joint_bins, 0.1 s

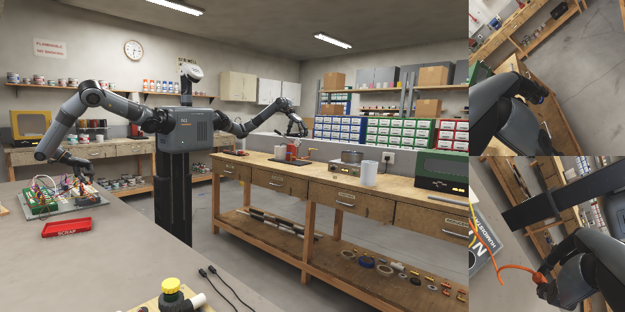R joints -34 121 -84 96 -153 -85 128, -67 -487 148, 43 16 -89, -11 99 12, 0, tips 15 35 123, 25 58 124, 6 44 66, -13 41 59. L joints -30 65 65 106 86 -92 -12, 332 634 359, 0 0 -100, -100 0 0, 96, tips 17 13 122, 29 -106 123, 6 -107 125, -18 -107 121. Torso joints 755. Base. Camera 1331 -829 503, -72 67 -17, 68 73 2

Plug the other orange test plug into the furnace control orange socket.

123 135 128 132 115 140 122 0 128 128 128 128 128 128 128 128 128 128 128 128 128 128 128 129 128 128 128 255 128 128 128 128 128 128 128 128 128 128 128 128 128 128 128 128
